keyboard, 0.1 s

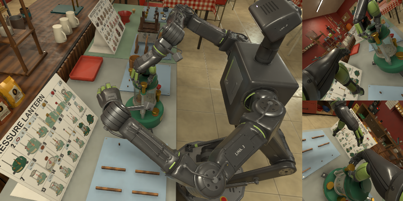R -1 536 630, 0 100 1, -96 0 -29, 18, tips 13 30 124, 24 64 125, 5 63 124, -10 41 57, -21 41 53. L -107 564 525, -10 93 36, 28 37 -88, 96, tips 15 24 116, 21 -118 117, 4 -118 118, -12 -119 114, -28 -114 95. Base. Camera 808, 4 71 71, 100 -5 0

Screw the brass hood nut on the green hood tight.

R> e3 x15 ring 0 1 -1
